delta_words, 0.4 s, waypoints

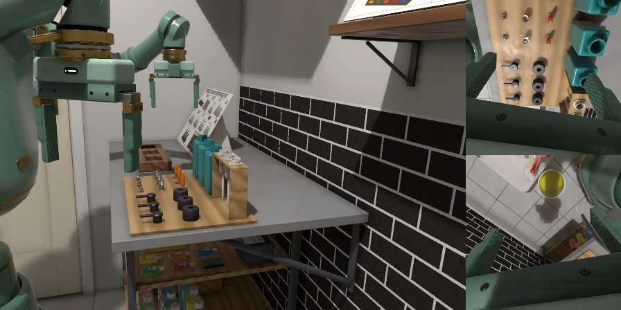R -178 118 459, -1 100 0, -96 0 29, 110. L -166 113 1089, 1 100 0, 99 -1 15, 110. Base. Camera 375, 1 23 97, 100 -3 0

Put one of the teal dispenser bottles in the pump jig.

R right 0 L right 74 down 80 away 114 ccw 9 close 36 B500500500
